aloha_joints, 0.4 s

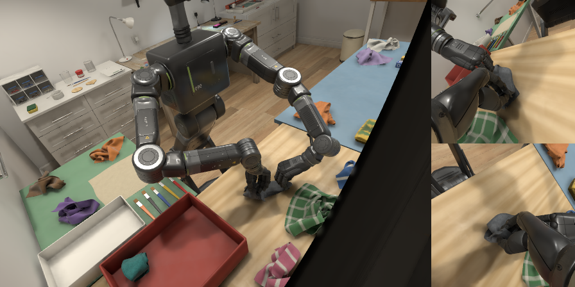R joints 67 37 -88 97 80 -69 -44, 405 -132 854, 9 -37 -93, -21 90 -38, 2, tips 18 42 122, 21 60 126, 4 58 124, -12 54 122, -28 57 109. L joints 69 2 -95 31 130 -84 -113, 465 -10 835, -12 -13 -98, 67 72 -18, 0, tips 17 -42 122, 22 -57 125, 4 -56 124, -13 -53 122, -28 -54 109. Torso joints 358. Base. Camera 843 -561 1619, -63 44 -64, 68 72 -17
[1.208, 0.028, -1.655, 0.543, 2.261, -1.463, -1.972, 0.00, 0.017, -0.042, 0.122, 0.022, -0.057, 0.125, 0.004, -0.056, 0.124, -0.013, -0.053, 0.122, -0.028, -0.054, 0.109, 1.174, 0.642, -1.538, 1.693, 1.401, -1.212, -0.769, 0.02, 0.018, 0.042, 0.122, 0.021, 0.060, 0.126, 0.004, 0.058, 0.124, -0.012, 0.054, 0.122, -0.028, 0.057, 0.109, 0.358, 0.000, 0.000, 0.000]

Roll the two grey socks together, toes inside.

[1.195, -0.012, -1.656, 0.461, 2.251, -1.489, -2.016, 0.00, 0.016, -0.049, 0.119, 0.021, -0.050, 0.122, 0.004, -0.055, 0.124, -0.013, -0.053, 0.122, -0.028, -0.054, 0.109, 1.174, 0.641, -1.538, 1.692, 1.402, -1.213, -0.770, 0.00, 0.017, 0.055, 0.117, 0.020, 0.048, 0.122, 0.004, 0.055, 0.123, -0.012, 0.055, 0.122, -0.028, 0.057, 0.109, 0.358, 0.000, 0.000, 0.000]
